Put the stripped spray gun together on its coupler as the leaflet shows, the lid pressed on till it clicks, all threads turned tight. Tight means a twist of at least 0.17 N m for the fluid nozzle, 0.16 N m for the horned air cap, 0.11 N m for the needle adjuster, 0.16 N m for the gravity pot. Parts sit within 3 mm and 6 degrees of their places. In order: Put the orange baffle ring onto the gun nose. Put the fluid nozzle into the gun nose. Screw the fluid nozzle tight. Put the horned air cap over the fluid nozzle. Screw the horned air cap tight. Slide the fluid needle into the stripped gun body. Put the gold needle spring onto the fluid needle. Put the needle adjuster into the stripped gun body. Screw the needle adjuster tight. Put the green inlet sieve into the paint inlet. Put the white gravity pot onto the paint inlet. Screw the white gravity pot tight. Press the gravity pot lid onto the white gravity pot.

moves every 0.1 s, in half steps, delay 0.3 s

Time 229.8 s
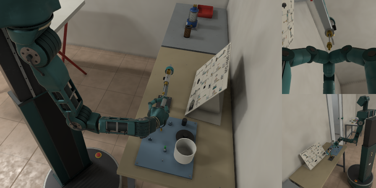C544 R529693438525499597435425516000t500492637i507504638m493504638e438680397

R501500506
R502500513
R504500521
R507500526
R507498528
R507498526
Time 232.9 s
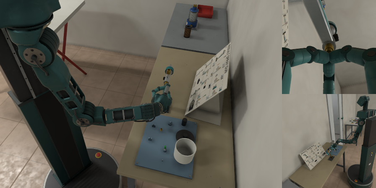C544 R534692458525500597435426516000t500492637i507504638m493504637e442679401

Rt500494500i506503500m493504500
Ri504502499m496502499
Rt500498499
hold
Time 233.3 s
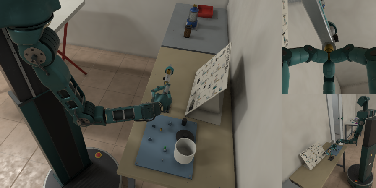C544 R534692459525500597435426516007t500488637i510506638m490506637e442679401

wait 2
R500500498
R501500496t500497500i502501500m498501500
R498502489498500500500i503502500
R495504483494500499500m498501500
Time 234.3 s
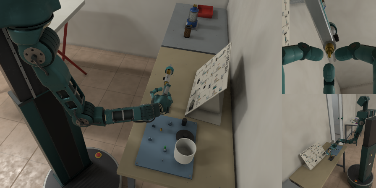C544 R534693456525502597435426518021t500481636i517510637m484509636e442679401

R501544447423478486500
R502546445417476487500
R498546445414474490500
R496544444414476494500
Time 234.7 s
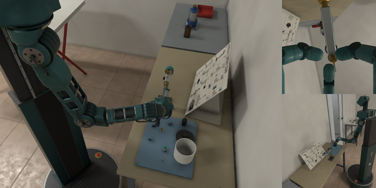C544 R533700446516536592426442536022t500481636i517510637m484509636e445678400

R494538442413476496500
R490534441415476499500
R488528445422476502500
R488522453435480502500
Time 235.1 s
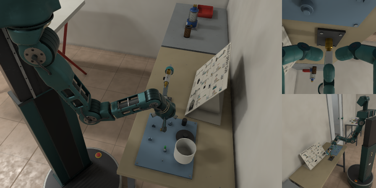C544 R533711433507582557416474547022t500481636i517510637m484509636e450677402

R492514466451486501500
R494510479467492502500
R496506489484496501500
hold
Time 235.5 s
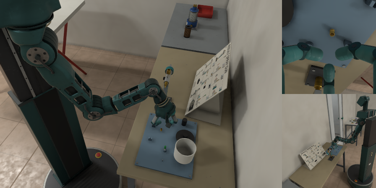C544 R530717421501599510409497541022t500481636i517510637m484509636e452676407

hold
hold
R500506500
R500514500
R500526500
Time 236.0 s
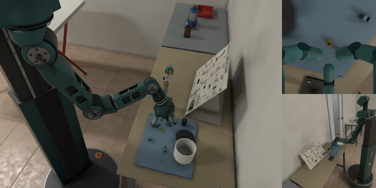C544 R530718419501600500408501539022t500481636i517510637m484509636e451676408

R500536502
R498542502
R498544502502500500500
R500536500
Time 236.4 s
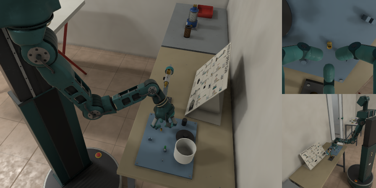C544 R530721419500600500408501539022t500481636i517510637m484509636e451676408

R500528500500500500500
R500516500
R500510500
R500504500
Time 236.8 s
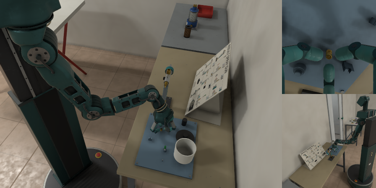C544 R530729419500600500408500539022t500481636i517510637m484509636e450676408

hold
hold
Rt500505500i495497499m504498500
hold
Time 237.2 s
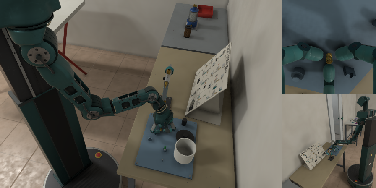C544 R530731419500600500408500539022t500481636i517510637m484509636e450676408

Rt500505500i496497500m504498500
Rt500504500i496498500m504498500
Rt500504500i496498500m504498500
Rt500504500i496498500m504498500
Rt500500499i499500499m501500499
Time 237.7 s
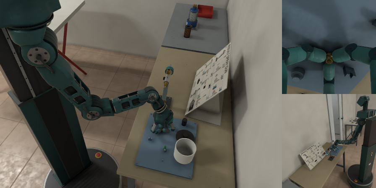C544 R530731419500600500408500539012t500486636i512507636m487507636e450676408

Rt500501498i497498497m503498497
Rt500503497i495497496m505497496
hold
R500498500
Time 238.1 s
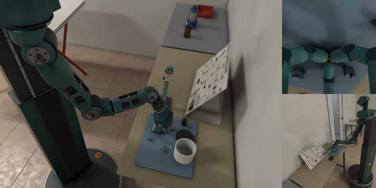C544 R530731419500600500408500539008t500488636i511506637m489506637e450676408

R500496500
R500490500
R500486500
R500478500
R500468500
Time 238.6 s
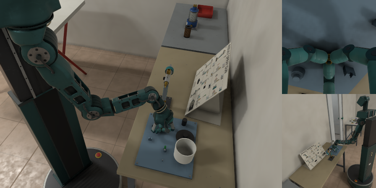C544 R530731419500600500408500539006t500489636i510506636m490506636e450676408

R500460500
R500454500
R500458500
R500468500
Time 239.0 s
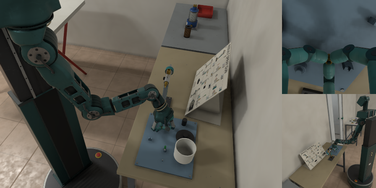C544 R530727419500600500408500539006t500489636i510506636m490506636e450676408

R500482500
hold
hold
hold
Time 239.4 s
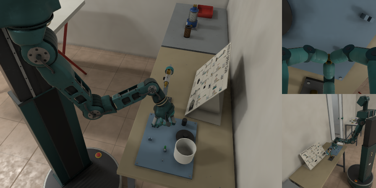C544 R529718419500600500408500539006t500489636i510506636m490506636e451676408

R503498505508502499500
R504494513518504499500
R508490524531508498500
R508486532543510496500
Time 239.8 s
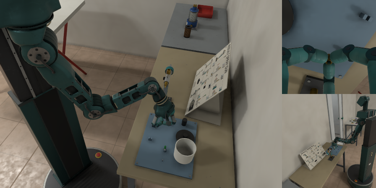C544 R530718419500600500408500539006t500489636i510506636m490506636e451676408

R511480543558514496500
R511474551570516496500
R510468555578518498500
R506464556582520499500
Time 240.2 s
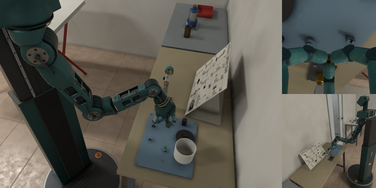C544 R531715425503597525410491543006t500489636i510506636m490506636e452676406

R502460555583522501500
R501456553582522505500
R499454551580520506500
R498454546576520508500
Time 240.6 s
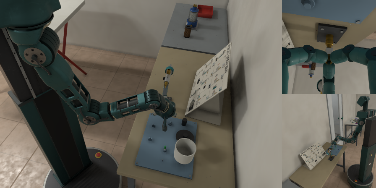C544 R533708438510570571416468544006t500489636i510506636m490506636e449677402

R497460540566516508500
R496466532553514508500
R498476522537510507500
R497484514526506505500
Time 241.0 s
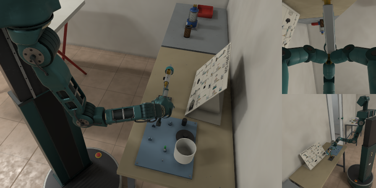C544 R533697449520523595424442530006t500489636i510506636m490506636e443679400

hold
hold
R500500500m504496497
Rm504496497
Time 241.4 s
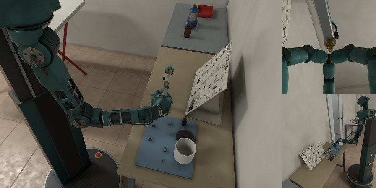C544 R533692453526500597428433519006t500489636i510506636m490506636e440680400

Rm504496497
R499500504m504496497
R501500506m504496497
R502500511i497497497m504496497
R504502513i497497498m504496497
R502502513i497497498m504496497
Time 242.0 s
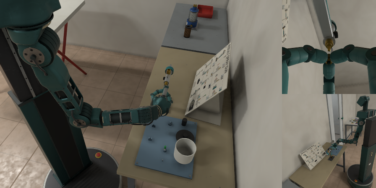C544 R533691454525500597428433519006t500489636i510506636m490506636e439680400

R502500511i497497498m504496497
R502498511i497497497m504496497
R502500511i497497497m504496497
R501500508i497497497m504496497
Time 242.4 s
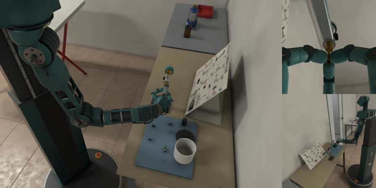C544 R533692456525500597428433519006t500489636i510506636m490506636e440679401

R501500504i497497498m504496497
Ri497497498m503496497
Ri497497498m503496497
R500500500i497497498m503496497
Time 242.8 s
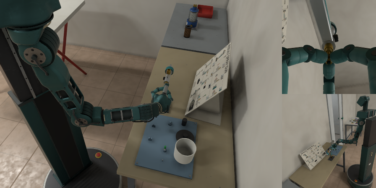C544 R534692458525500597428433519006t500489636i510506635m490506636e440679401

Ri497497498m503496497
Ri497497497m503496497
R500500502i497497497m503496497
R501500504i497497497m503496497
R503500507i497497498m503496497
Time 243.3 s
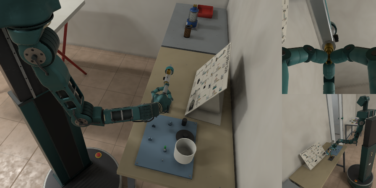C544 R534692458525500597428433519006t500489636i510506636m490506636e441679401

R502498509i497497498m503496497
R502500509i497497498m503496497
R502500509i497497498m503496497
R501500506i497497498m503496497
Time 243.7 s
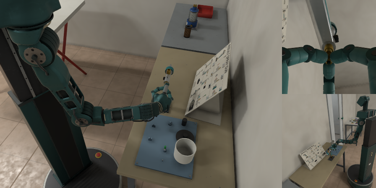C544 R534692459525500597428433519006t500489636i510506635m490506636e441679401

Ri497497498m503496497
Ri497497498m503496498
Ri497497498m503496498
Ri497497498m503496498
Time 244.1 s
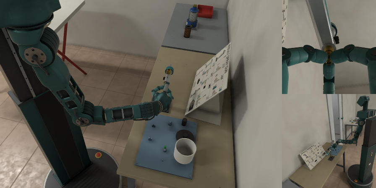C544 R535692460525500597428433519006t500489636i510506636m490506635e441679402

Ri497497498m503496497
Ri497497499m503496498
Rt500495506i504501506m497500504
Rt500475517i524513518m476512518
Rt500452520i540523520m458524520
Rt500441510i550529511m445532510
Rt500458501i538522500m459524500
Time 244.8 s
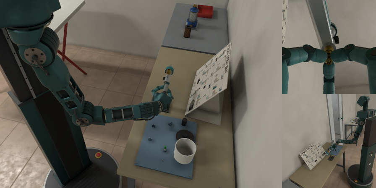C544 R534692460525500597428433519011t500486639i512507640m488507638e441679402

Rt500477497i525514496m476514496
Rt500488497i513507496
hold
Rt500496499
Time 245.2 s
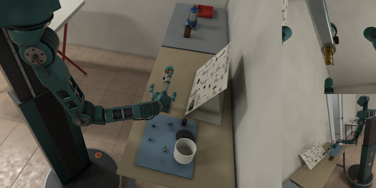C544 R534692461525500597428433519135t500424655i564537655m433539654e441679402

hold
Rt500501500
R499500496t500501500
R496500487t500503500i498499500m502499500
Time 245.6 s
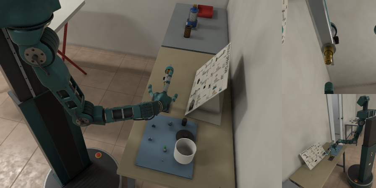C544 R534692461525500597428433519148t500415652i573542653m427542653e441679402

R494500475t500508500i493496500m507496500
R492500466t500512500i490494500m510494500
R495502462496498499500t500511500i490494500m509495499
R501506464491496496500t500508500i490495500m509495499
R511510472481494494500t500505500i490494500m509495500
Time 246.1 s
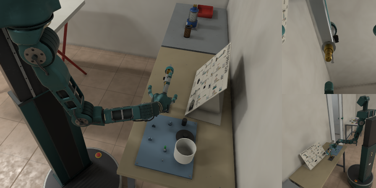C544 R534692458525500597428433519145t500419653i570540653m430540653e441679401

R517516483475492493500t500504500i490494500m510494500
R524518490469492492500t500506500i490494500m510494500
R526520493467490492500t500507500i490494500m510494500
R525518494465490492500t500508500i490494500m510494500
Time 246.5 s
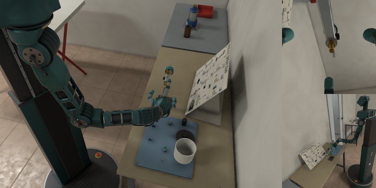C544 R534693451524504597427435521119t500431653i558534653m441534652e442679400

R523520494465490492500t500508500i490494500m510494500
R522518492463488493500t500509500i490494500m510494500
R522518490465488494500t500509500i489494500m510494500
R521516487465488494500t500509500i489494500m511494500
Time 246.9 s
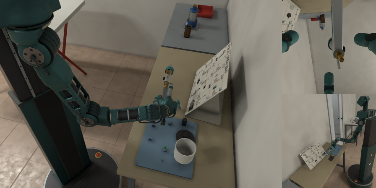C544 R539698449518527595421446530092t500440653i544526653m455526653e449677400

R519516487465488494500t500511500i489494500m511494500
R517512485465488494500t500512500i495497500m509495500
R517510485465488494500t500512500i495497500m505497500
R515508482464488496500t500513500m503498500
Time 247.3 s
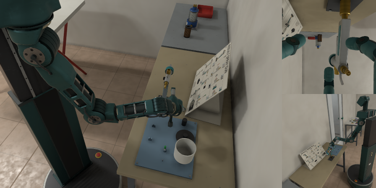C544 R543702447512549586416459535066t500451653i532518653m467519653e456674401

R515508482464488496500t500502499i495497499m504498499
R515506482464486496500t500505498i492495497m508495497
R515504484467486494500t500502500i499500500m501500500
R515502484467484494500t500505499i498499499m502499499
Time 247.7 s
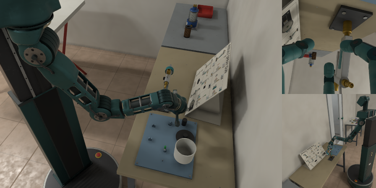C544 R547705443507569572411472536044t500467653i525514653m476514653e462671403

R515504482466484496500t500507499i495497498m505497498
R517502483466484496500t500502501i503502501m497502501
R517504485466484498500
R519504485466484498500t500498501
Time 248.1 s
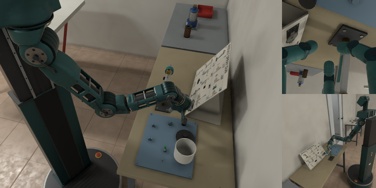C544 R550707439504584554407484532035t500471652i521512652m480512652e467668406

R523504486466484498500
R523506484466484498500
R523506484468482498500
R523508484472484499500
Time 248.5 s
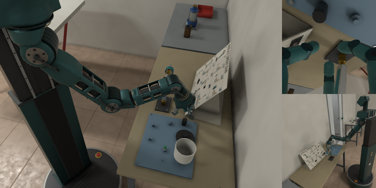C544 R553708435501595532403493524036t500473653i523513652m477513652e472664409

R521508486476488498500
R514504490482492499500
R509502494488494500500
R505502497494496499500
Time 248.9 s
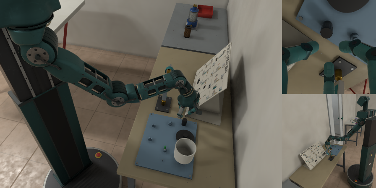C544 R558709431499599510401498513038t500473652i523514653m477513652e477659413

hold
hold
hold
R498506500
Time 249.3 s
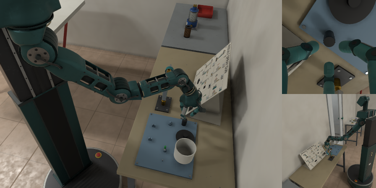C544 R561710429500600500400500508038t500473652i523514653m477513652e479657415

R500514500
R500526500
R500534498498502500500
R498542498
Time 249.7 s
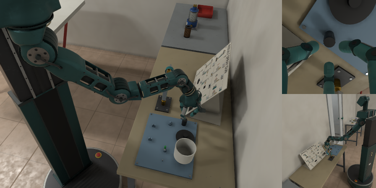C544 R560710429500600500400500508038t500473652i523514653m477513652e479657414

R500542500
R500536502
R500526500
R500516500
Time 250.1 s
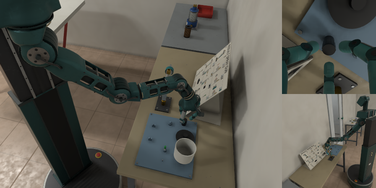C544 R560718429500600499400500509038t500473652i523514653m477513652e479657415

R500510500
R500504500
hold
hold
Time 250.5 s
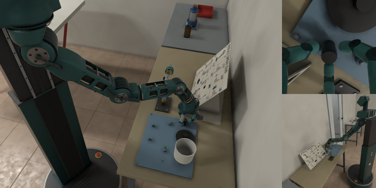C544 R560723429500600499400500509038t500473652i523514653m477513652e479657415

Rt500505500i495497500m504498500
hold
Rt500505500i495497500m504497500
Rt500505500i495497500m504497500
Rt500505500i495497500m504497500
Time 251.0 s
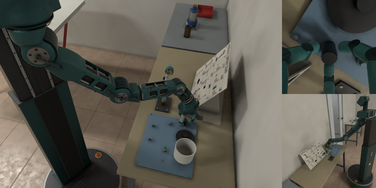C544 R560724429500600499400500509033t500475652i521512653m478513653e480657415

Rt500505500i495497500m504497500
Rt500501500i499499500m502499500
Rt500504498i494496497m505497497
Rt500508496i489493493m511494494
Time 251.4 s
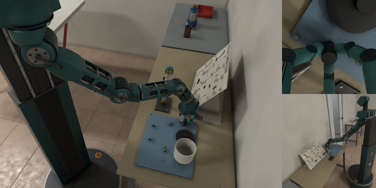C544 R560724429500600499400500509022t500481653i516509653m483510653e480657415

Rt500511494i485491491m514492492
hold
hold
hold
Rt500509496
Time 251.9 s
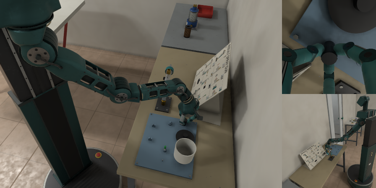C544 R560724429500600499400500509019t500483652i515509652m484509652e480657415

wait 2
R500498500
R500492500
R500482500
R498470500
R498458500
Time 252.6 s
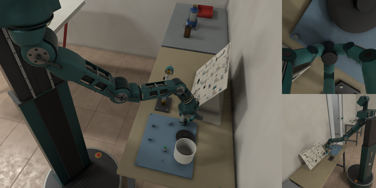C544 R560724429500600499400500509019t500483652i515509652m484509652e480657415

R498450500
R500452500
R500464500
R500478500
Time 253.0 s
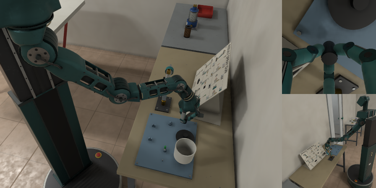C544 R560718429500600500400500509019t500483652i515509652m484509652e479658415

hold
hold
hold
R498498502510500500500
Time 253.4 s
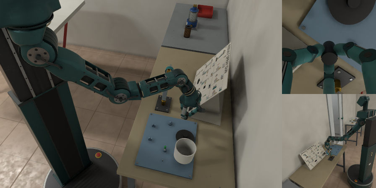C544 R560710429500600500400500509019t500483652i515509652m484509652e479658415

R493498507523502498500
R484496511539504497500
R477492516554506496500
R466486520570508494500
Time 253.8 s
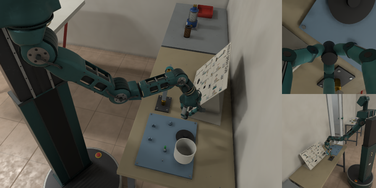C544 R560710430500600502400500509019t500483652i515509652m484509652e479658414

R453482524582510495500
R443476524591512494500
R437470523592514495500
R433464522592516495500
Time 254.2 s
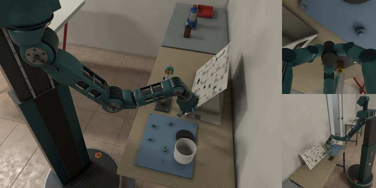C544 R556708434504593537401499513019t500483652i515509652m484509652e471665406

R431460524590518496500
R437462521577518500500
R446466519565516502500
R461474515548510503500
